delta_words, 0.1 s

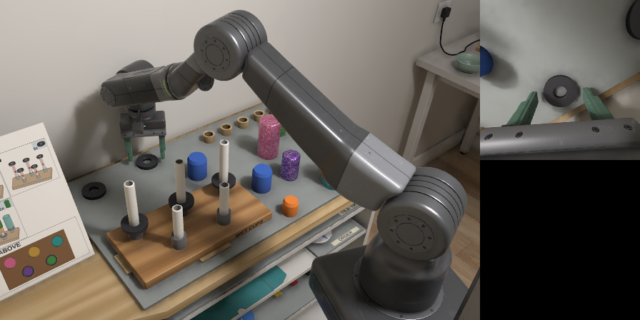R -218 802 1038, 1 100 0, -99 1 -15, 72. Base. Camera 839, 2 62 79, 100 -3 0

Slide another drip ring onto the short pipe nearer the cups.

R left 1 down 15 tipaway 0 B500500500
